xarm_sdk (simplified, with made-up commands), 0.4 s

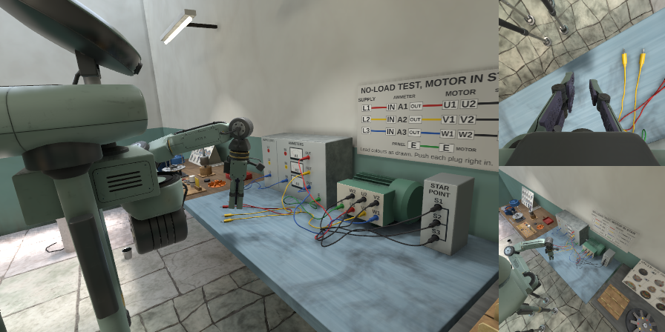R 503 152 128, -14 8 -99, 48 88 0, 26. Base. Camera 140 -592 437, 49 84 -23, 85 -51 -8
arm.set_servo_cartesian([503.0, 151.9, 127.7, 179.8, -9.5, 151.6])
arm.set_gripper_position(186)
base.move(0.0, 0.0, 0.0)

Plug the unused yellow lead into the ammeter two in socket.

arm.set_servo_cartesian([503.5, 153.1, 127.0, 180.0, -9.5, 151.6])
base.move(11.7, 45.7, 0.0)
